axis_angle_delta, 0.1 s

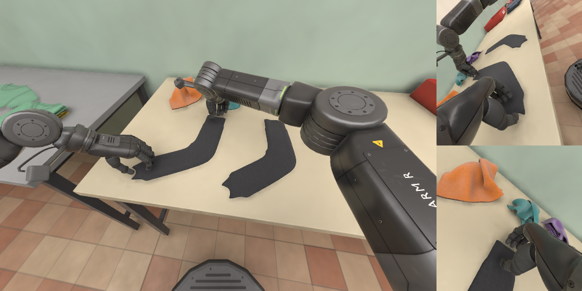R 702 17 19, -2 0 -100, 97 -22 -2, 33, tips 15 22 125, 21 71 125, 4 71 125, -13 72 121, -28 74 109. L 445 241 19, 2 -7 -100, -32 95 -7, 35, tips 15 -22 125, 21 -72 125, 4 -72 125, -13 -73 122, -28 -75 109. Base. Head 0 34. Camera 207 2 398, 66 0 -75, 0 -100 0

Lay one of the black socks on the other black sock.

right position: 0.0 0.0 -0.6; rotation: 0.37 -0.60 -0.71 0.1; gripper: 3.4; thumb: 0.0 -0.1 -0.1; index: 0.0 0.1 0.0; middle: 0.0 0.0 0.0; ring: 0.0 0.0 0.0; little: 0.0 0.0 0.0
left position: 0.0 0.0 -0.6; rotation: 0.01 -0.74 -0.67 0.1; gripper: 3.5; thumb: 0.0 0.0 0.0; index: 0.0 0.0 0.0; ring: 0.0 0.0 0.0; little: 0.0 0.0 0.0
base: 0.0 0.0 0.0
head: -0.1 0.0
